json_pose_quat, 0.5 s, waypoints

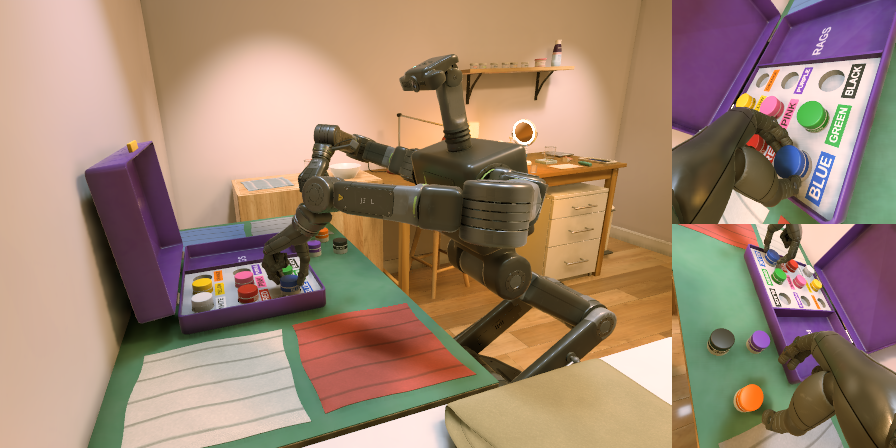R 411 -242 123, 0 0 -100, 71 70 0, 61, tips 15 9 124, 24 85 125, 6 85 125, -10 40 67, -22 39 60. L 582 124 67, 0 0 -100, -77 64 0, 34, tips 15 -22 124, 24 -71 125, 6 -71 125, -10 -42 56, -22 -42 51. Base. Camera 711 907 440, -28 -91 -31, -95 31 -4
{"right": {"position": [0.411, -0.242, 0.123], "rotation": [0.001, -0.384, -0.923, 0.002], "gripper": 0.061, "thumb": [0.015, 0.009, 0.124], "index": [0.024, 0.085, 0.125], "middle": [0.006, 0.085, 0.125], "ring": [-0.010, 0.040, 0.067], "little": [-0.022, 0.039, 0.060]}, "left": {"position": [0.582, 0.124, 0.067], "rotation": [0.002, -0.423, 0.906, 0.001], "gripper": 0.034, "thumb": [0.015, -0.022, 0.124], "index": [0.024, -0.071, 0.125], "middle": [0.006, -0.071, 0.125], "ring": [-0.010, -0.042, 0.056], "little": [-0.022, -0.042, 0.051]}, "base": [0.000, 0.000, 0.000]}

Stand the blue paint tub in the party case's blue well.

{"right": {"gripper": 0.062, "little": [-0.021, 0.039, 0.059]}, "left": {"position": [0.582, 0.124, 0.061], "rotation": [0.001, -0.422, 0.906, 0.001], "gripper": 0.020, "thumb": [0.016, -0.037, 0.121], "index": [0.023, -0.063, 0.123], "middle": [0.006, -0.063, 0.122], "ring": [-0.011, -0.042, 0.057], "little": [-0.021, -0.041, 0.052]}}
